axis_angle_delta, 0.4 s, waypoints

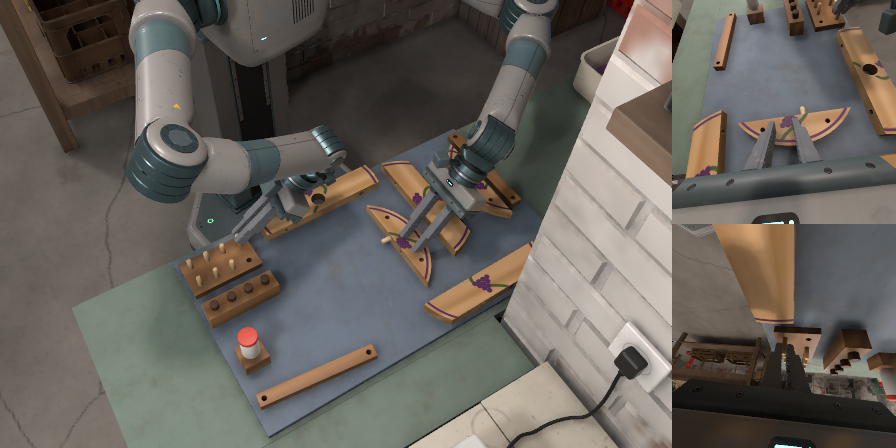R 388 -342 838, -24 -66 -71, 94 -33 0, 8. L 621 -82 830, -10 -58 -81, -99 17 0, 31. Base. Camera 1108 -698 1966, -44 37 -81, 65 76 -1

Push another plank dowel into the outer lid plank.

right position: 2.6 1.3 5.6; rotation: 0.93 -0.34 0.12 7.1; gripper: 0.0
left position: -0.5 -0.3 -2.6; rotation: 0.78 0.55 -0.29 1.7; gripper: 3.1
base: 0.0 0.0 0.0
